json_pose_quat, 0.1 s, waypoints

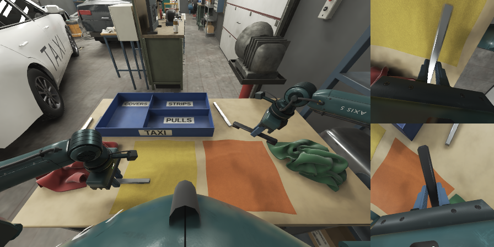R 481 -293 110, 17 20 -97, 79 -61 1, 23. L 300 236 58, 0 1 -100, -100 -1 -1, 17. Base. Head 0 45. Camera 111 0 527, 71 0 -71, 0 -100 0
{"right": {"position": [0.481, -0.293, 0.110], "rotation": [0.053, -0.889, -0.439, -0.119], "gripper": 0.023}, "left": {"position": [0.300, 0.236, 0.058], "rotation": [0.006, -0.710, 0.704, 0.002], "gripper": 0.017}, "base": [0.000, 0.000, 0.000], "head": [-0.001, 0.785]}

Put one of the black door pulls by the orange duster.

{"right": {"position": [0.444, -0.276, 0.108], "rotation": [0.069, -0.836, -0.532, -0.110], "gripper": 0.000}, "left": {"position": [0.302, 0.197, 0.057], "rotation": [0.007, -0.723, 0.691, -0.001], "gripper": 0.001}, "head": [0.000, 0.798]}
